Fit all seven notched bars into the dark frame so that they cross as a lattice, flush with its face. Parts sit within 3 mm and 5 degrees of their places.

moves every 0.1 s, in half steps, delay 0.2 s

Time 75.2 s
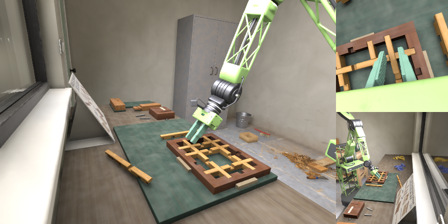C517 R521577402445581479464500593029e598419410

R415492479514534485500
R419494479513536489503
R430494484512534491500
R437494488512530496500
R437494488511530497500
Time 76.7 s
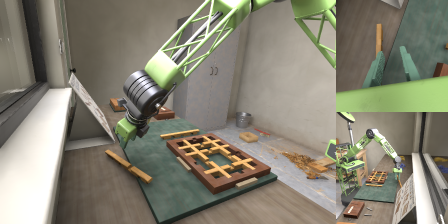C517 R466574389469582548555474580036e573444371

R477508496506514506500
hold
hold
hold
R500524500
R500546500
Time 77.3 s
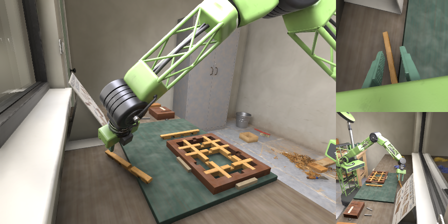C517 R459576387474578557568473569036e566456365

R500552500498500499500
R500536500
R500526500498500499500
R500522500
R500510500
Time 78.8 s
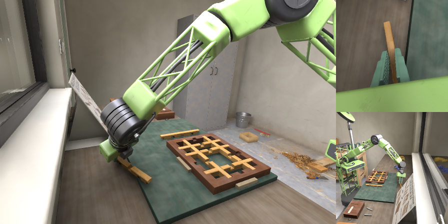C517 R459587387474579556567473569015e562462365

R502472501
R510444503500502500500
R539430509498506503500
R568444515497508505500
R588456520496510507500
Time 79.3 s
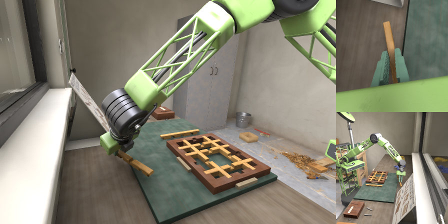C517 R460580388474579556568473568014e564458365

R596466523497512510500
R600476523497512510500
R600478523498512508500
R600484523498512508500
R602488524497514510500
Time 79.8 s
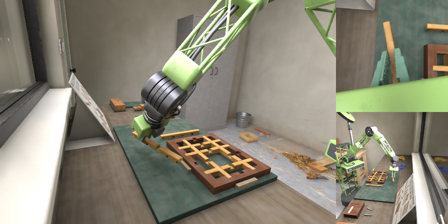C517 R484570393473578556576482562014e578438369

R604490525497514510500
R602494524497514510500
R601498526498512508500
R601502526498512508500
R601508526498512508500
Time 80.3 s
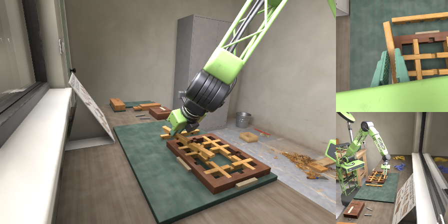C517 R511567400472577557584491553014e592423372

R596514523499512509500
R584524520499512509500
R567532517499510506500
R540540510
R517540506500502500500
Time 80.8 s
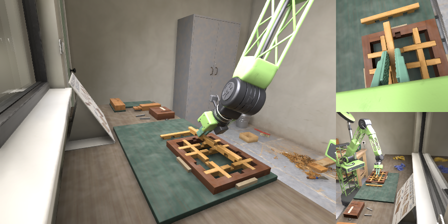C517 R536571406471575559589500545014e599417374

R504528500
R500510500
hold
hold
hold
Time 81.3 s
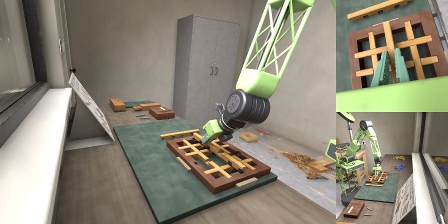C517 R540578407472575560590500543014e595421373

hold
R498508499
R498516499499498502500
R498520499
R499516502
R499512502
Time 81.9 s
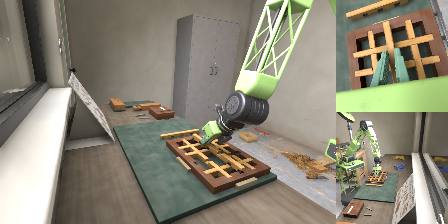C517 R540579406471575559590500544014e593422373

R499506502
R499508502502500501500
R499508502
R500510500503500502500
R501510498503500502500
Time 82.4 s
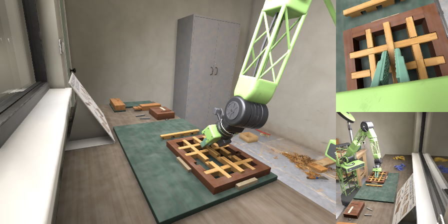C517 R539582407470575559590501544014e591424373

R499508497
hold
hold
R500506500500498500510
hold
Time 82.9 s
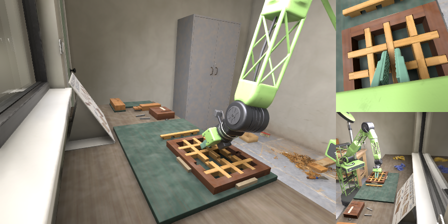C517 R539584407470573561590501544014e589426372

R500506500500500500500
hold
hold
hold
hold
R500498500
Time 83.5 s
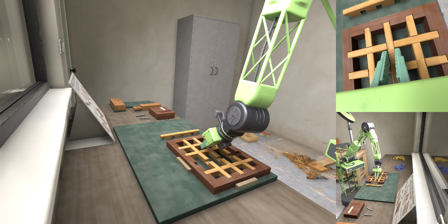C517 R539584407469573561590501544018e589426372

R499486502499498497500
R495462504498496496500
R491452511493488491500
R485468517489480484500
R480486521486474480503
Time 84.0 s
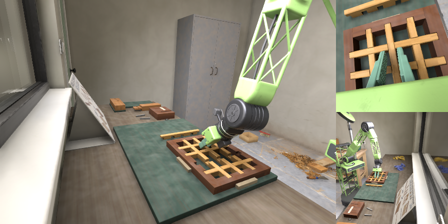C517 R539581407470574560589500545025e592423373

R479490523485470482500
R480492521486468485503
R479494520488468486500
R479494520487466487500
R479494523487466490500
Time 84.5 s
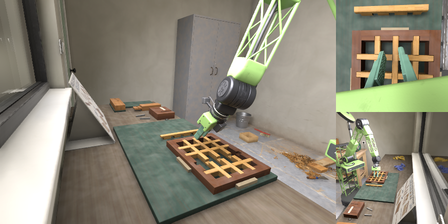C517 R534576413469584544575493565029e599416385

R479494523488466493503
R477496519489464496500
R479494520489464498500
R479494520489462498500
R481496516491468499500
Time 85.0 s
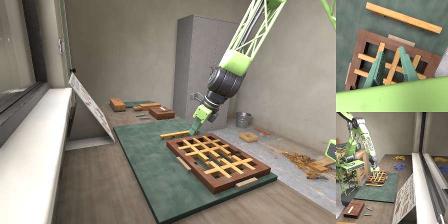C517 R529574418466591524550496586032e602414398

R487496513495478501500
R491498507496486502503
R492498505496488502500
R491498507496486502500
R490498508498486503500
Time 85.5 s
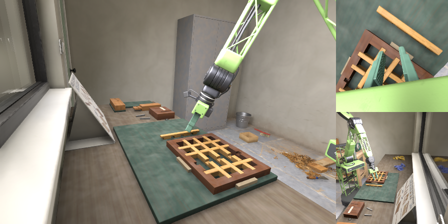C517 R525573422462592509528502596032e604414406

R487496513497480505500
R482496515497470510500
R479496520496466511500
R476496521496462514500
R478496522498464515500
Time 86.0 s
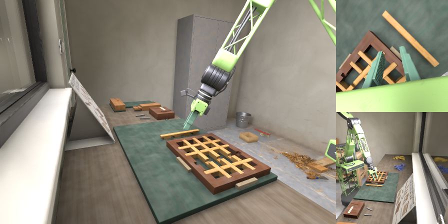C517 R522573424458591500510505599035e604414412

R479494520500466516500
R479496520499466518500
R479500520500466519500
R480506521502470520500
R481508516502472520500
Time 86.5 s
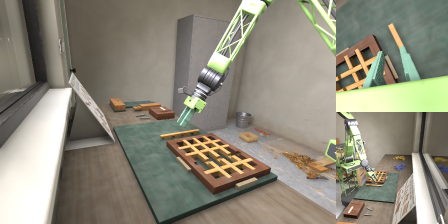C517 R516571430449584483477506597035e603418423

R487508513501480514500
hold
hold
hold
R498524499
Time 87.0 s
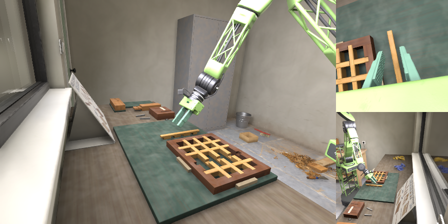C517 R512573434442577472457500590035e600423431

R498548499
R497554498
R498540499
R500528500
R500524500
